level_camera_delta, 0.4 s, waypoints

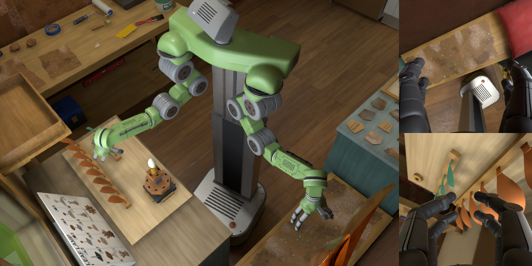R -551 1351 930, -37 87 33, -27 24 -93, 28, tips 18 -22 147, 18 22 147, -18 22 147, -18 -22 147. L 369 1351 565, 11 98 -17, -96 5 -29, 126, tips 18 74 147, 18 -74 147, -18 -74 147, -18 74 147. Base. Camera 1540, -5 80 60, 100 6 0

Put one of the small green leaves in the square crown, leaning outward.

R434518579540529500501i500500500m500500500r500499501 L500500500 B500500500
